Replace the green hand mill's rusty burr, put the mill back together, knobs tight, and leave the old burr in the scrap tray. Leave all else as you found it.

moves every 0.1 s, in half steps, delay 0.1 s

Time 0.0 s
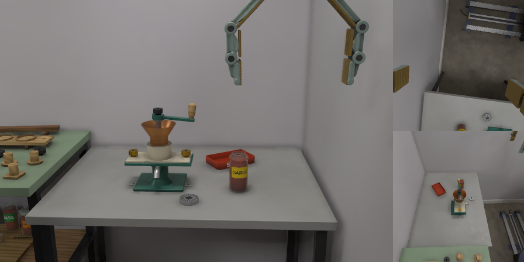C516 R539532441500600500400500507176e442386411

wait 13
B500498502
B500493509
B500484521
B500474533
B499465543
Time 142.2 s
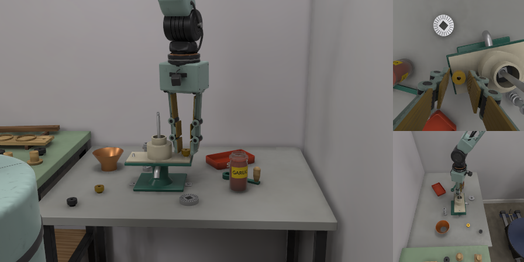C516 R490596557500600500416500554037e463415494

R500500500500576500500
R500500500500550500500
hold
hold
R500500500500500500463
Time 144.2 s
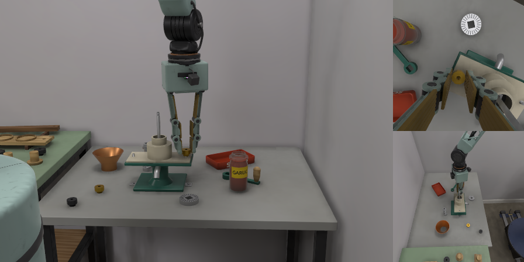C516 R490596557500600500406500465026e463414494

R500500500500420500500
R502498499500420500500
R500500500500420500500
R500500500500420500500
R500500500500420500500
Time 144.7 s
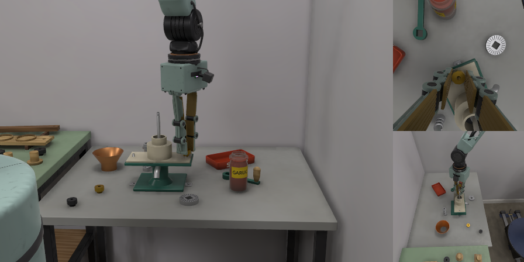C516 R490596557500600500456500410026e463415494

R500500500500420500500
R500498500500420500500
R500498500500420500500
R500496500500420500500
R500496500500420500500
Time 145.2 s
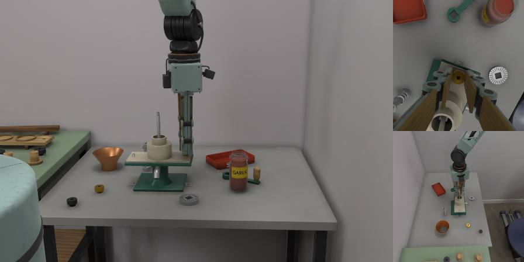C516 R490595557500600500530500405026e463414494

R500496500500420500500
R500498500500420500500
R500498500500422500500
R500498500500450500500
R500498500500482500500
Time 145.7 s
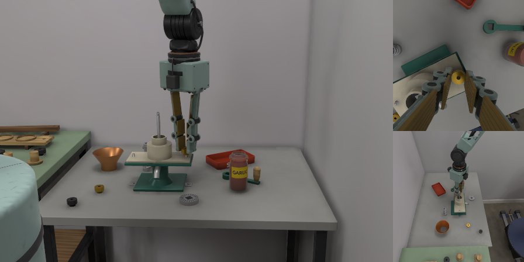C516 R490595557500600500583500444026e463414494

hold
hold
R500488500
R501478502
R502470511500502500500
R503476527500506500500
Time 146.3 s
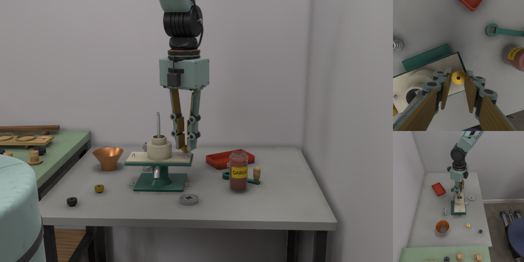C516 R490592557500600500583500445026e462412493

R505492552500514500500
R508514571500524500500
R508532583500530500500
R507540586502532499500
R506552579505534497500
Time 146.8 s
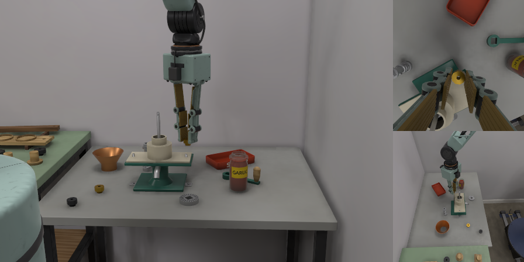C516 R491593574499600497571499430026e462425502

R506564569505534497500
R506576553506532498500
R504582540506530498500
R502574522506522498500
R501558509506512498500
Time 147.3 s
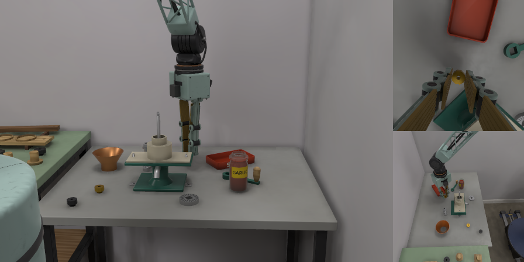C516 R492612589499600498547498412026e463446511

R500538500
R500524500502502499500
hold
R500502500500500500500
hold
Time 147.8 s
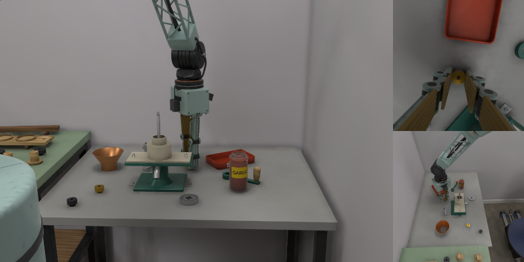C516 R493619590500600500544500410026e463450513

hold
R500502500500500500515
hold
hold
hold
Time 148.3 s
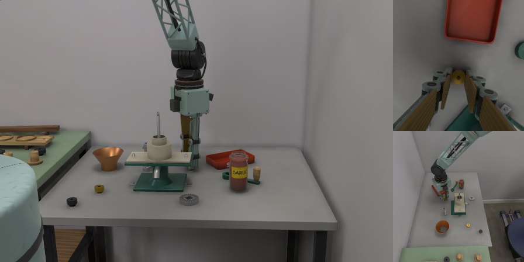C516 R492619589500600500544500410038e463450513

R500498500
R500486500
R500468500500500500540
R498436501500502500540
R497412499500508500540
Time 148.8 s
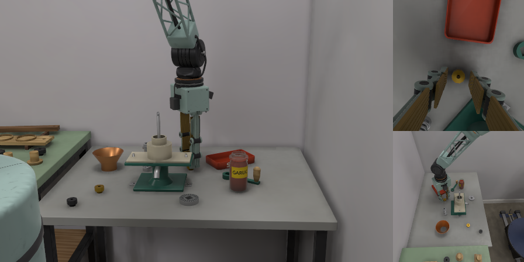C516 R492613589500600500543500410064e463444511

R496394493500516500529
R492390488498522501500
R486390483498526501500
R478394474497526502500
R470400460497526502500
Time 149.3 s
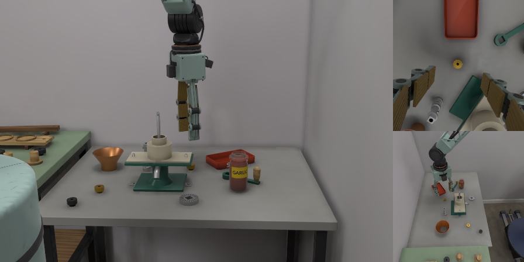C516 R490587586501600502527501404093e458421501

R463408450496526500500
R456420438496526500500
R449430431497526502500
R444442424497526502500
R444454424497524502500
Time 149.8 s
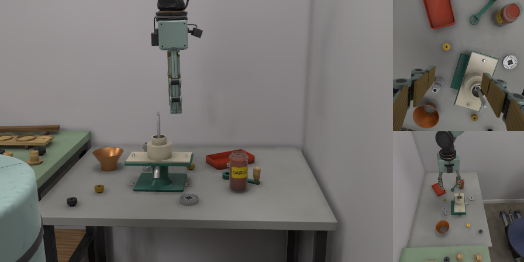C516 R479565571501600502503502400093e449397486

R453484438495516503500
R466516455494508502500
R483556477
R495586492
R502606499
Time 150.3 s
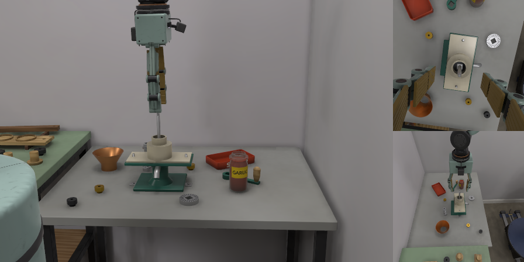C516 R470568558501600501493501400093e446396486

R502608499
R500592500
R500576500
R500550500
R500530500
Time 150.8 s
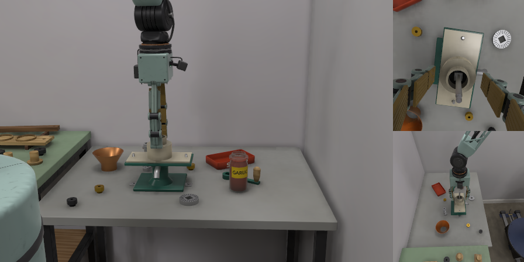C516 R470592558500600499493499400093e450410496

R499514498
hold
hold
hold
R501500502500500500460
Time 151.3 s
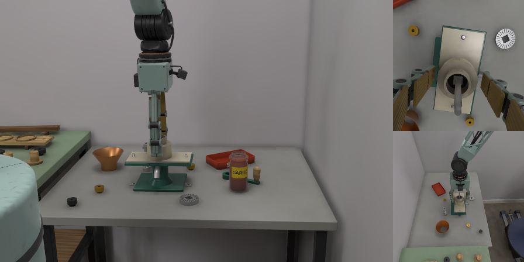C516 R470595558501600500493500400093e450411497

R503500501500500500460
R502500499500500500460
R500500500501500502460
R498500501500500500460
R500500500500500500490
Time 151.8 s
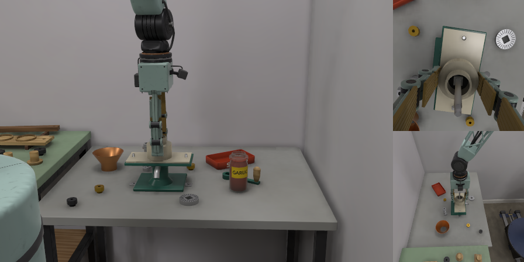C516 R470595558500600500493500400073e450412497

R500498500500500500490
R500486500500500500490
R498468501
R500436500
R500410500
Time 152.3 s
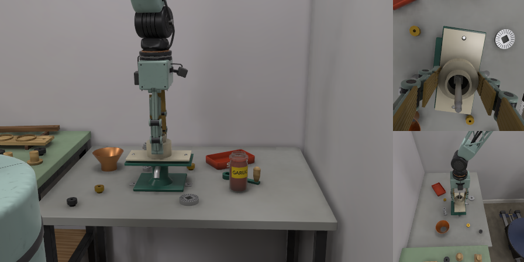C516 R470591559500600500493500400072e449407494

R499392498
R500388500
R500390500
R501398502
R500420512
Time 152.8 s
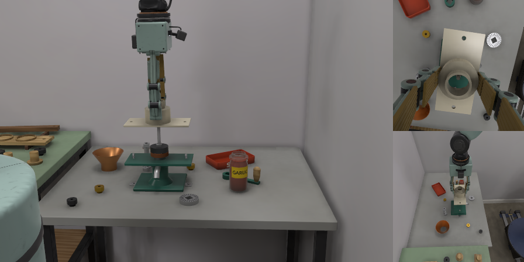C516 R470563558500600500493500400072e445390481

R500448526
R500486555498498501500
R499512579500494500500
R499536595502492499500
R499546598503490498500
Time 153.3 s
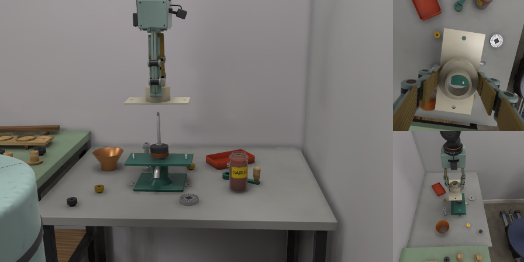C516 R470556572500600498496498400072e444398488

R499552598506490498500
R499556595506490498500
R501560590507490500500
R498570587506488501500
R500580578506488498500
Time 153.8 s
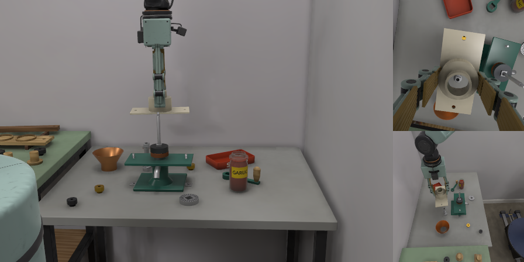C516 R469573599499600497506497400072e445423506

R499586569506490498500
R500594555506490498500
R501600542506490498500
R501604528506490498500
R500602519504490500500
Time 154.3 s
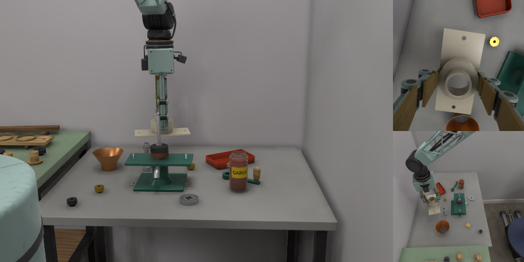C516 R469596612500600498515498401072e446449518

R499590510
R500574504
R500546500504498500500
R501524497
R501508497
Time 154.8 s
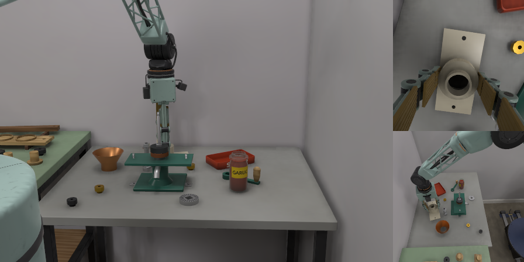C516 R469616614500600500519500402072e446461521

hold
hold
R500504500500500500514
hold
hold
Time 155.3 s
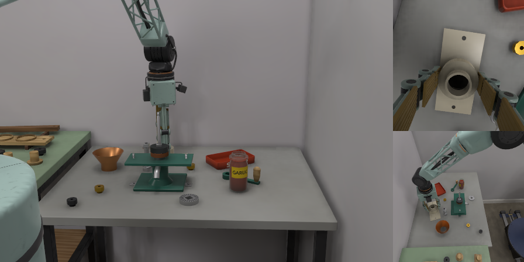C516 R469616614500600500519500402072e446461521

hold
hold
hold
R500492500
R500478500
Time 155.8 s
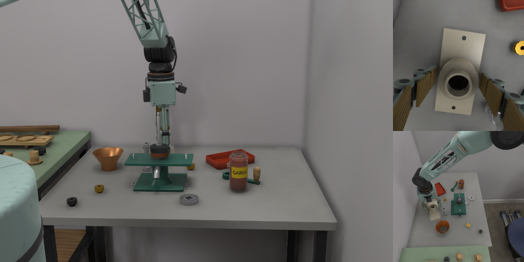C516 R469616614500600500519500402087e446461521

R500454500500500500486
R500426500
R500404493500502500500
R500394481498504501500
R500398467498506501500
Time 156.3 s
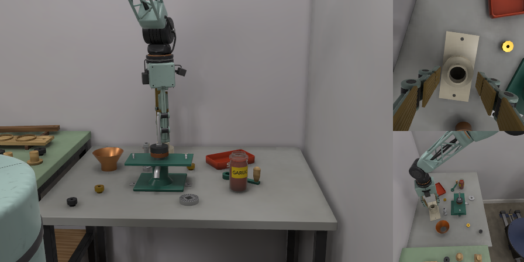C516 R469593611500600501517501402073e445445516

R501404450498508501500
R500412433498510501500
R501420423496510500500
R501428416496510500500
R501434409496510500500
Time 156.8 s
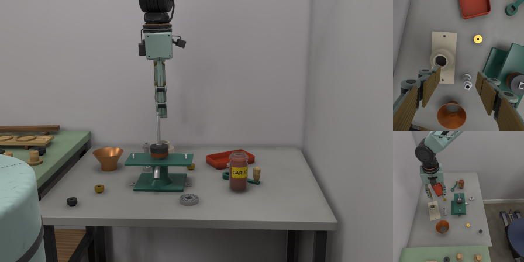C516 R469573594501600502510502400073e445416502

R502438406494510502500
R501442405494510502500
R501448402494510502500
R500458400494510502500
R501482412494508502500
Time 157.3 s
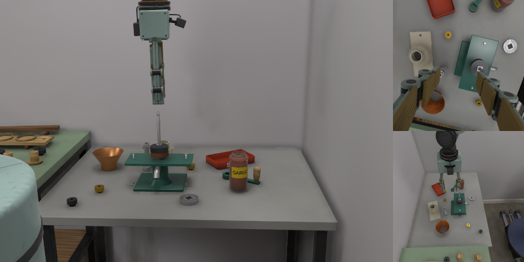C516 R470559569501600502500502400073e444393484

R501510431494506502500
R501548457
R501582480
R500602496
R500608500
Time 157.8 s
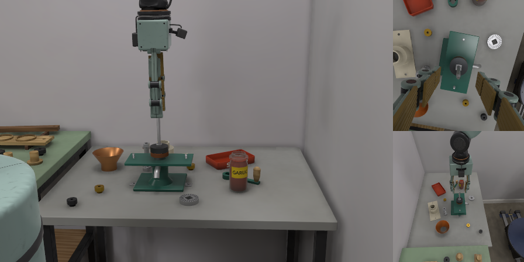C516 R470573558500600500498500400073e447397487

R500598500
R501584502
R500560500
R500538500
R499520498
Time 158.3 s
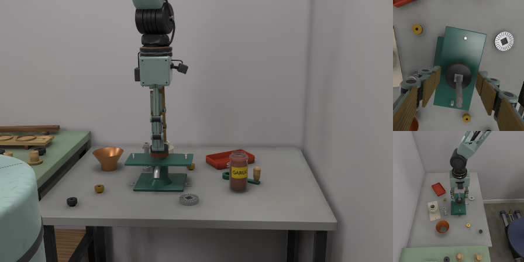C516 R470593559500600499498499400073e450410496

R500508500
hold
hold
R500500500502500499460
R500500500500500500460
R500498500500500500460
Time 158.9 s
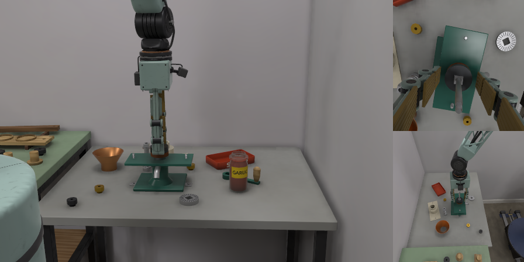C516 R470594558500600500498500400073e450411497

hold
R500500500500500500460
R500502500500500500460
R500498500500500500490
R500488500500500500490
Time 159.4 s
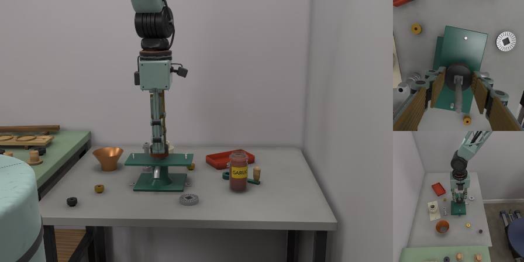C516 R470594559500600500498500400052e450411496

R500468500500500500490
R500438500
R500410500
R500392500
R499390498
